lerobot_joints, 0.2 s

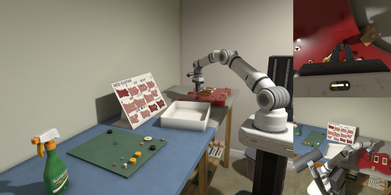R joints 122 56 53 0 71 89, -314 -609 78, 0 0 -100, -52 -86 0, 16. Torso joints 513. Base. Camera 1204 181 501, -71 -65 -26, -66 75 -5
{"j1.pos": 121.6, "j2.pos": 56.3, "j3.pos": 52.6, "j4.pos": 0.1, "j5.pos": 71.3, "j6.pos": 89.5, "grip.pos": 15, "t1.pos": 513.4, "forward.pos": 0.0, "left.pos": 0.0, "turn_left.pos": 0.0}

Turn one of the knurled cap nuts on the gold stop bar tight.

{"j1.pos": 121.6, "j2.pos": 56.5, "j3.pos": 52.3, "j4.pos": 0.2, "j5.pos": 71.4, "j6.pos": 119.4, "grip.pos": 11, "t1.pos": 513.5, "forward.pos": 0.1, "left.pos": 0.0, "turn_left.pos": 0.0}
